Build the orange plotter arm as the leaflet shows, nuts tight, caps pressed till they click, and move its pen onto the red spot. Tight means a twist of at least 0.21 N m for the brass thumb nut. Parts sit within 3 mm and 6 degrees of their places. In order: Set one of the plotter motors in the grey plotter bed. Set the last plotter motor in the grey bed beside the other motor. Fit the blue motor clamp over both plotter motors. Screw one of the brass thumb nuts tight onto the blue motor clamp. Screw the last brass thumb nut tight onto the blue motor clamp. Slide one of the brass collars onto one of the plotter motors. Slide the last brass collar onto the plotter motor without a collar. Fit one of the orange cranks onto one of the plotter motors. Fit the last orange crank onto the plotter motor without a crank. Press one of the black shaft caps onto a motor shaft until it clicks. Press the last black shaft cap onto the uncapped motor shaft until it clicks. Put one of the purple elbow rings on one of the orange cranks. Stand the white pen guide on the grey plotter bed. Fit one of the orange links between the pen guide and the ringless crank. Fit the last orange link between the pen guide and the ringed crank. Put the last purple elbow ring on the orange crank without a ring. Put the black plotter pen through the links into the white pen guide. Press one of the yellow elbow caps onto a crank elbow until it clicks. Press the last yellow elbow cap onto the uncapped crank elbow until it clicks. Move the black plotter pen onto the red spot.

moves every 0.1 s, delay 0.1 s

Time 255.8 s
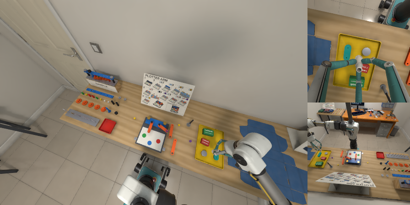C560 R600688266500600499421500561015t500487699i512507699m488507699e624642182

B492529501
B489539501
B487547501
B484553501
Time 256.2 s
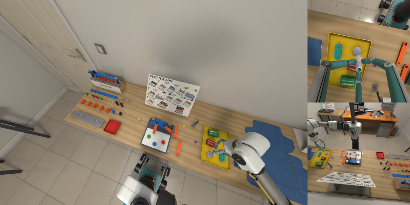C560 R598688267500600499421500561015t500487699i512507699m488507699e625641184

B483558501
B482562501
Ri486491494m516492494 B481565501
B480566501
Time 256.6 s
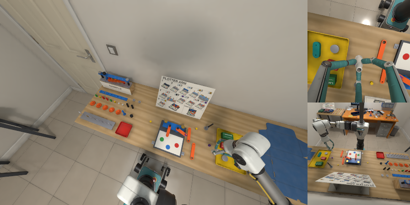C560 R599688266500600499421500561015t500487699i512507699m488507699e627641183

B481566501
B482564501
B482561501
B483556501
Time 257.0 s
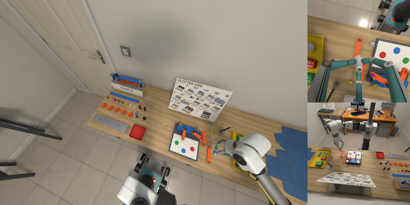C560 R600687266500600499421500561015t500487699i513507699m489507699e628642182

B486550501
B488542501
B490533500
B493524500
